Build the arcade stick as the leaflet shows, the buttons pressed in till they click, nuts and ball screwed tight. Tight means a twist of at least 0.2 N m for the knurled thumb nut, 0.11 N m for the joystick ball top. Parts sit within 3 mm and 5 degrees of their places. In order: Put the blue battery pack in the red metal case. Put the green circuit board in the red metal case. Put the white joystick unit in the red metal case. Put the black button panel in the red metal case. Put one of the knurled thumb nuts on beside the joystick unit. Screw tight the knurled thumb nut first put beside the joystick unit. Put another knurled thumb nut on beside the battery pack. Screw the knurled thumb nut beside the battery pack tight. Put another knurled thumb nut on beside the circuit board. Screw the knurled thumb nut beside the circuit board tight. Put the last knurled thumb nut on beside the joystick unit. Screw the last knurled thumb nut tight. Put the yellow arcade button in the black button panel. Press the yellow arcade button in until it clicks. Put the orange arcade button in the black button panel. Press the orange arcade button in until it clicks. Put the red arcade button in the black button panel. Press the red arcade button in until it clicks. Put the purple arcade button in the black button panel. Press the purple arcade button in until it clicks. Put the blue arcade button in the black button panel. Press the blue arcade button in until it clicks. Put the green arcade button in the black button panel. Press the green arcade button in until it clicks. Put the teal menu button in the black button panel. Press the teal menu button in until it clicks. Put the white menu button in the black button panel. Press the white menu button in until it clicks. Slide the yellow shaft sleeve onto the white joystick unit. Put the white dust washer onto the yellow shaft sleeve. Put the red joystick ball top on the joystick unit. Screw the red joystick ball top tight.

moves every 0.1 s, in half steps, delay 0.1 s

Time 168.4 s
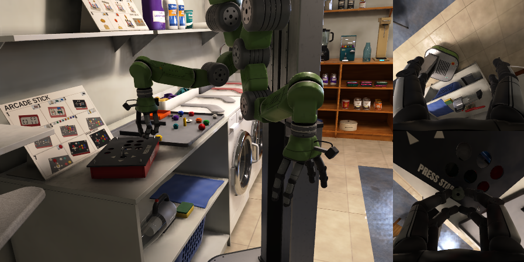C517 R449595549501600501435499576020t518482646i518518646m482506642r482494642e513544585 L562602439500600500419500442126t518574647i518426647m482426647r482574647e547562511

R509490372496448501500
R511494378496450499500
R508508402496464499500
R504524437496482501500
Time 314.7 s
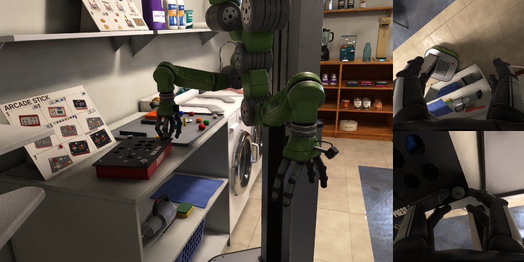C517 R468603568500600500535500594033t518476647i518524646m482523646r482477647e538551599 L562602439500600500419500442126t518574647i518426647m482426647r482574647e547566510

R501500515500408500500e506502500
R499500511500434500500e504504499
R499500504500464500500e502504499
hold
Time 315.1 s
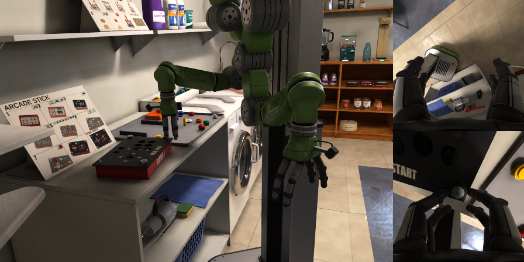C517 R468603571500600499476501597033t518476647i518524646m482523646r482477647e539552599 L562602439500600500419500442126t518574647i518426647m482426647r482574647e547567510

hold
R501500502500500500500
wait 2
R500500500500502500500t500503500i500498500m500498500r500503500
R500500500500506500500t500508500i500492500m500492500r500508500
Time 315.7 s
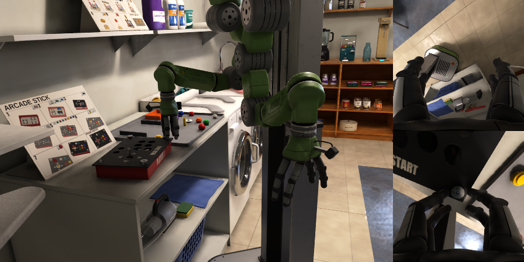C517 R468603571500600500473500596032t518476647i518524646m482523646r482477647e539552599 L562602439500600500419500442126t518574647i518426647m482426647r482574647e547567510

R501500497500516500500t500511500i500488500m500489500r500511500
R501500496500532500500t500505499i500493498m500493498r500507498
R501500491500566500500t500510495i500486494m500487494r500514494
R500500487500600500500t500517491i500476488m500480489r500521489
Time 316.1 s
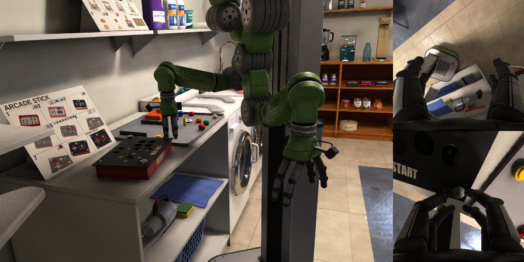C517 R468603570500600500492500600021t518481647i518518647m482514645r482487645e538553599 L562602439500600500419500442126t518574647i518426647m482426647r482574647e547567510

R495500485500614500500t500519491i500475488m500481490r500519490
R490498484500616500500t500521491i500473487m500484492r500515492
R487498488500616500500
R487498492499616498500
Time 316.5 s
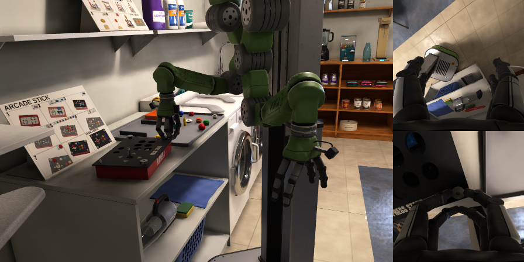C517 R467603566500600500577500564018t518483646i518517646m482506641r482495641e535558598 L562602439500600500419500442126t518574647i518426647m482426647r482574647e547567510

R483498495499616498500m500485493
R482498498500616500500
R482498502500614500500
R483498506500616500500
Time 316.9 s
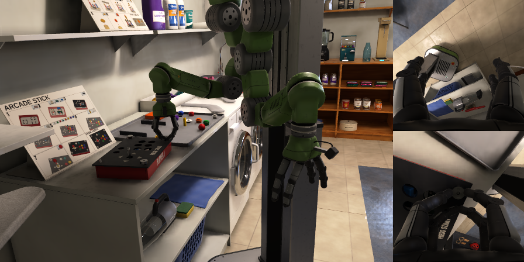C517 R463603565500600499600500493018t518483646i518517646m482505642r482495642e530562596 L562602439500600500419500442126t518574647i518426647m482426647r482574647e547567510

R484498510502616499500
R486500513501616497500e490502495
R489500517499614498500e495496498
R493498517500614500500e500496500
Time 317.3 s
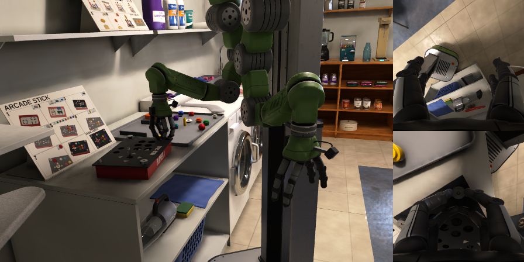C517 R460603567500600499550499413018t518484646i518518646m482505642r482495642e528564595 L562602439500600500419500442126t518574647i518426647m482426647r482574647e547566510

R496498518502616499500e503500501
R501500521500616500500e504500501
R505500520500616500500e510500503
R508498518500616500500e511498502
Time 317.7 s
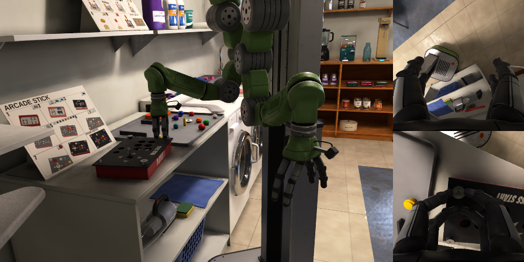C517 R459603570500600499476499403018t518484646i518518646m482505642r482495642e529564595 L562602439500600500419500442126t518574647i518426647m482426647r482574647e547566510

R512500517499616498500e512500504
R513500512499610498500e512500504
R511498509502592499500e511500502
R511498507502568499500e510498503
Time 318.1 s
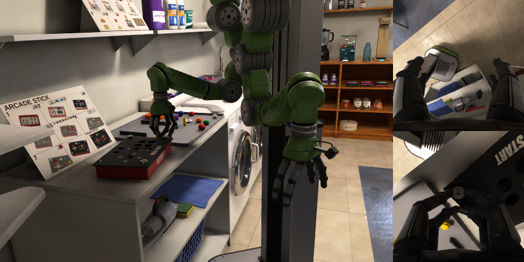C517 R462603573500600499412500452019t518483646i518518646m482505642r482495642e532564596 L562602439500600500419500442126t518574647i518426647m482426647r482574647e547567510

R506500504500536500500e507496502
hold
hold
R501500502500502500500
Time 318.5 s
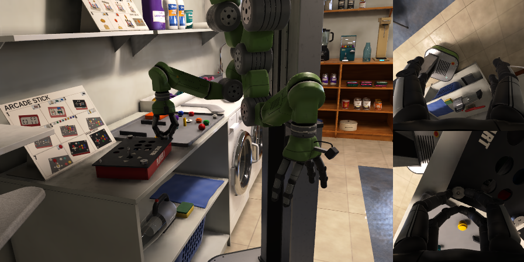C517 R463603574500600500404500473019t517483646i518518646m482505642r482495642e533563596 L562602439500600500419500442126t518574647i518426647m482426647r482574647e547566510

Ri499472486
Ri499472486
R501498502500508500500i498472486
R506498504500540500500i498472486
R511500502500574500500i498471486
R516500499497592499500i498472486
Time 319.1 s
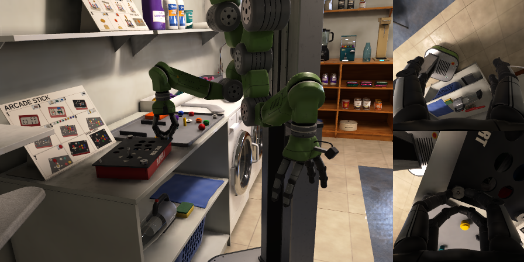C517 R463603575500600500400500493018t517483646i518517646m482505642r482495642e534565597 L562602439500600500419500442126t518574647i518426647m482426647r482574647e547566510

R514498493497588499500i498474487
R509498489500556500500i498474487
R502498487500520500500t503518492i497476489
R495498487i497477489
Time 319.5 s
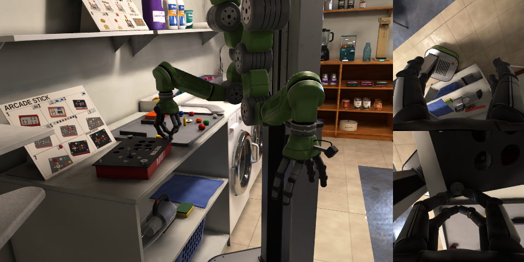C517 R466604575500600500409500542013t516485646i518514645m482505642r482495642e535566597 L562602440500600500419500442126t518574647i518426647m482426647r482574647e547566510

Ri497476489
R499500496500500500500i497476488
hold
hold
